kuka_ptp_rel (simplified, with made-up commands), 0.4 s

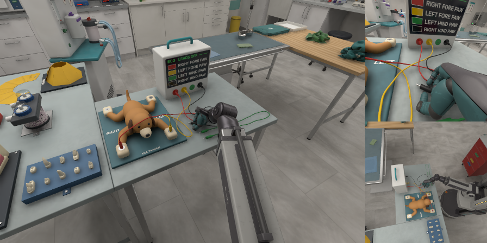R joints 0 98 17 23 -59 11, 659 98 848, 3 50 -87, 99 -11 -3, 7, tips 18 29 104, 18 66 105, 6 36 86, -8 31 78, -18 32 70. Torso joints 451. Base. Camera 37 169 1438, 74 -2 -67, -3 -100 0

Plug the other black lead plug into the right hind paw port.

GRIP(0.0)
SET_thumb({thumb_x 0.0, thumb_y 5.1, thumb_z 0.0})
SET_index({index_x 1.5, index_y -7.2, index_z -0.8})
